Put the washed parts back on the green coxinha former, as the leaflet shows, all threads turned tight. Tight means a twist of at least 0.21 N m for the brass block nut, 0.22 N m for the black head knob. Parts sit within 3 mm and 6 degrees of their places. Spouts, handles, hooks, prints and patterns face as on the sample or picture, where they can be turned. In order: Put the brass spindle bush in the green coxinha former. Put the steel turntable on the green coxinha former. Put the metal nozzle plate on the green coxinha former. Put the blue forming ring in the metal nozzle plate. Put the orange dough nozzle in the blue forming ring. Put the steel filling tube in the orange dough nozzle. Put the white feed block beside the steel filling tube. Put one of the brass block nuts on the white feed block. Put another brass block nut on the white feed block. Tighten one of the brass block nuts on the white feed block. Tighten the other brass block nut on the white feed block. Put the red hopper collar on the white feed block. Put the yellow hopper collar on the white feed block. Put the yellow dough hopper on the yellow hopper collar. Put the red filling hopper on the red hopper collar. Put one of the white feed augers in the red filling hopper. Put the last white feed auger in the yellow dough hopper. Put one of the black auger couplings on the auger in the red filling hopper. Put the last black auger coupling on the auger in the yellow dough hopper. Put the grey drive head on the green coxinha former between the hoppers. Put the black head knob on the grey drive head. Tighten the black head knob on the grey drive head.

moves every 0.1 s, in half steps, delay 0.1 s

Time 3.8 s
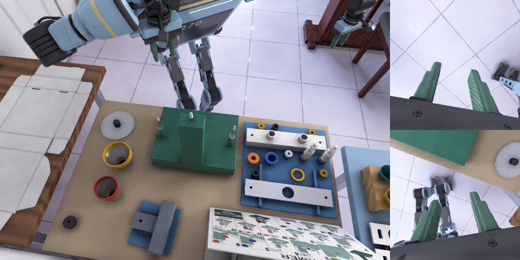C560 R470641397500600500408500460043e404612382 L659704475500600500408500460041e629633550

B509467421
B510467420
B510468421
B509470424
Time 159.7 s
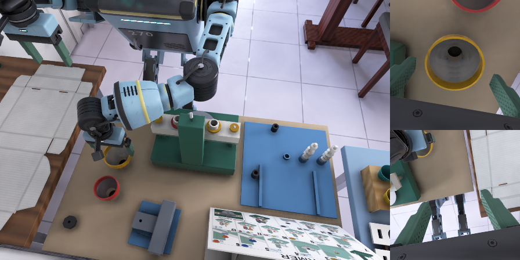C560 R405620371500600499401501515073e348597413 L431693342501600500401501515109e502635370

L499544498e499518503
L498528501e501508502
L500510500
hold
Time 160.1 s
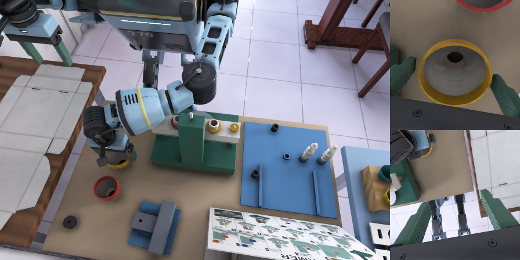C560 R405620371500600499401501515073e348597413 L431701342501600501401501514109e501639370

hold
L500500500500500500460
L500500500500500500460
L500500500500500500460
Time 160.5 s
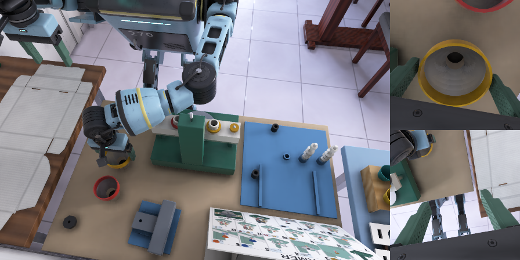C560 R405620371500600499401501515073e348597413 L431701342501600500401501514094e501639370

L500500500500500500490
L500498500500500500490
L500482500500500500490
L500460500
L502436510
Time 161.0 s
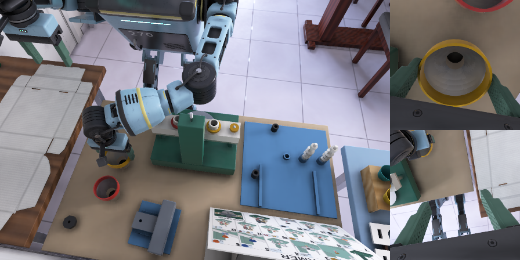C560 R405621371500600499401501515073e348597413 L431700342501600501401501514094e501639370

L508420523
L514414540e532452494
L519416555e540452495
L528422564e547456496
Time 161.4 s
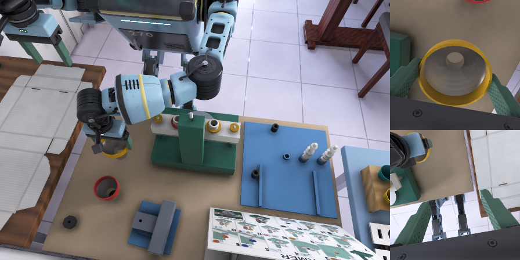C560 R405620371501600499401501515073e348597413 L432684346501600500401501514094e505631369

L535428570e545460497
L542432571
L548436570
L557438564
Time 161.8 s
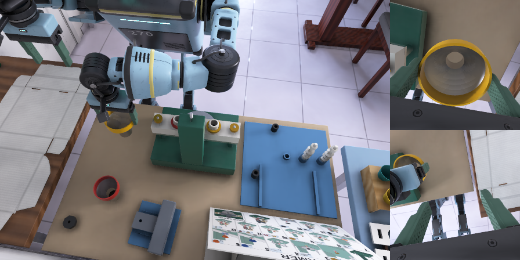C560 R405620371501600499401501515073e348596413 L439668361501600500401501514093e515622368

L567442557
L578448548
L587452539e580474511
L593458525e592460521
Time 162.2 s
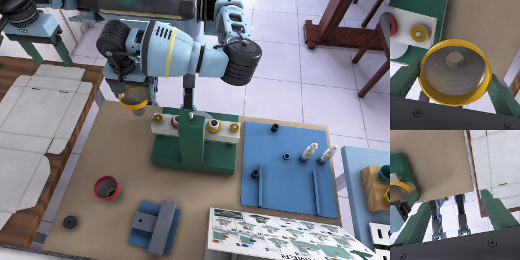C560 R405620371501600499401501515073e348597413 L453656373501600500401501514093e528616369

L597462514e599462528
L600468502e600484530
L601476490e599500533
L601482475e599496542
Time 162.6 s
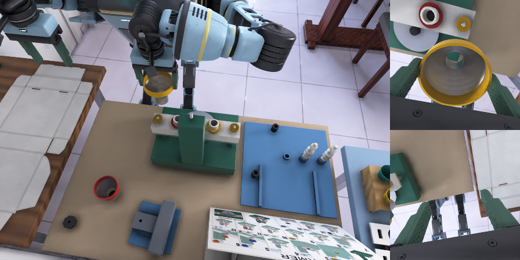C560 R405620371501600499401501515073e348597413 L473648377501600500401501514093e548610375

L598486465e590494546
L593492454500502500500e578506543
L589498445e563518537
L583504441
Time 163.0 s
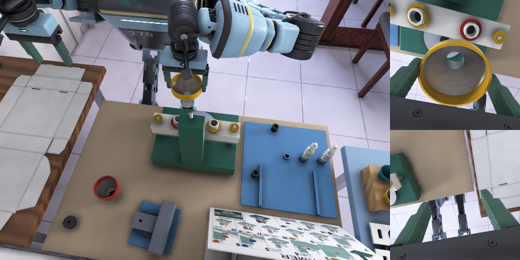C560 R405620371501600499401501515073e348597413 L494645370500600501401500515093e567610384

L573508444
L555516452
L538520462
L520516477
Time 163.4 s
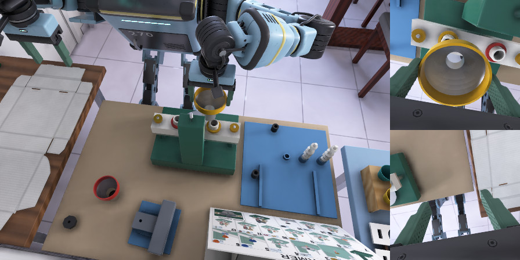C560 R405620371501600499401501515073e348597413 L510647359500600501401500515093e576615389

L507506492
L502500499
hold
hold
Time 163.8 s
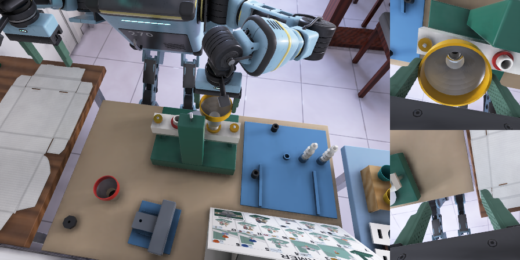C560 R405620371500600499401501515073e348597413 L513649356500600501401500515093e578617390

L498502501
L498508501
L498510501
L500510500500498500500
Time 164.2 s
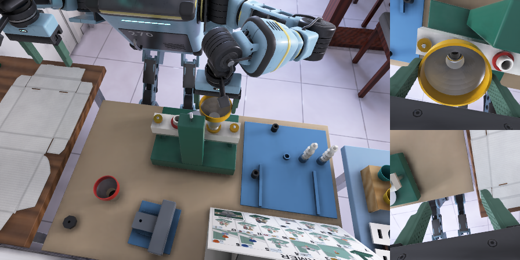C560 R405620371500600499401501515073e348597413 L513651356500600501401500515093e578617390

L500510500
L500510500
L500510500
L500512500
